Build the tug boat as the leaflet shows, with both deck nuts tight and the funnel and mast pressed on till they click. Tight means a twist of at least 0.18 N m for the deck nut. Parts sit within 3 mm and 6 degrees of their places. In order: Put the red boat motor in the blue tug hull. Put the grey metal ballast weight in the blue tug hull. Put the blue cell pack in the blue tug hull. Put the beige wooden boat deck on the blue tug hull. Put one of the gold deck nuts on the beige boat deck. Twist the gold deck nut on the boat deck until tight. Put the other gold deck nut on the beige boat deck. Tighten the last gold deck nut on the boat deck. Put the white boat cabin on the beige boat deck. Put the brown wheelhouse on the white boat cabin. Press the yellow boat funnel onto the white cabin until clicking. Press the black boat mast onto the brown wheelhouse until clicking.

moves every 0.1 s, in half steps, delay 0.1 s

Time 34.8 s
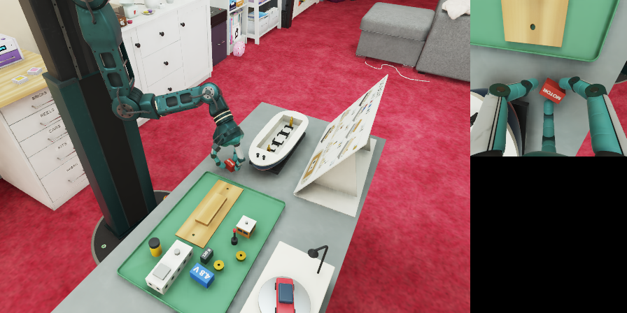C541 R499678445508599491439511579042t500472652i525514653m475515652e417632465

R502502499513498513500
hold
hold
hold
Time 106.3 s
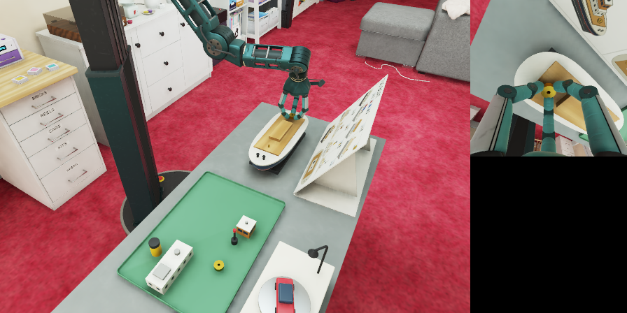C541 R555661492497600494457493410020t500482651i516509651m484509652e488598503

R502500499499618498500i490493494m511492493
R500500500499618498500m511492493
R500500500499616498500m511492493
R502500499499582498500i490493495m511492494
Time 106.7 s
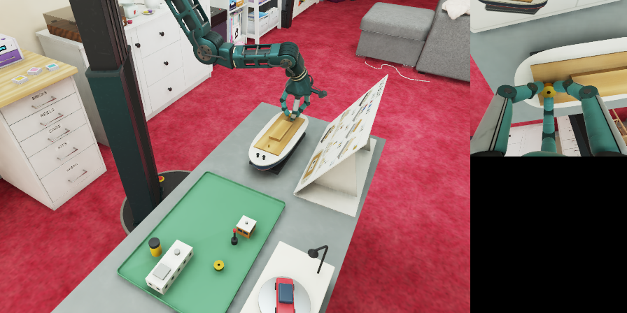C541 R555661492493600498404493474020t500482651i516509651m484509652e479604508

R502498499499536498500i490493495m511492494
Ri490493495m511492494
R502500499500500500500i489493494m511491493
R502500499500500500500i489493494m511491493
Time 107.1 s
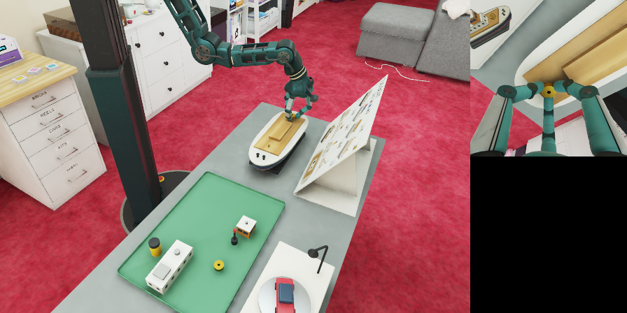C541 R556661492493600501401493511020t500482651i516509652m484509652e478606510

R500498500i489493494m511491493
Rm511491494
Rt500507497i490494495m510492495
R502498499500496500500t500503499i496497498m505496498
R500498500500488500500t500499500i501500500m500500499
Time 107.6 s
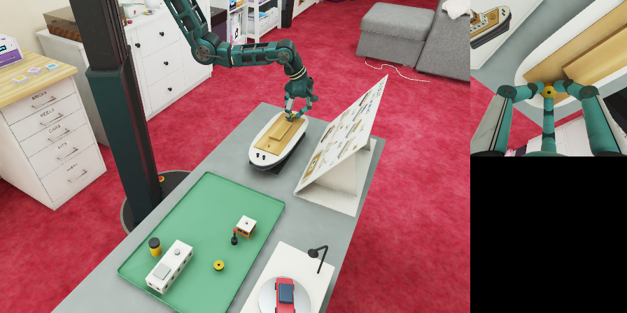C541 R556661492494600501401493511020t500482651i516509652m484509652e478606510

R500498500500456500500t500499500m499500500
R500498500501416502500t500498500i501501500m499501500
R500500500501392502500i501501500m498501500
R498502501500386500500
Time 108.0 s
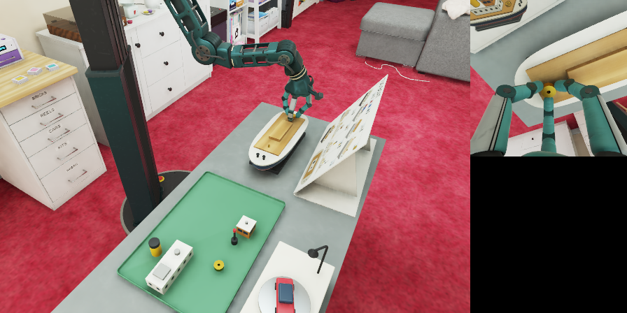C541 R556660492493600498403493479024t500480652i518510652m483510652e479605508

R498500501500384500500
R500500500501382502500t500499500
R500500500501382502500t500498500i501501500
R500500500501384502500m499501500
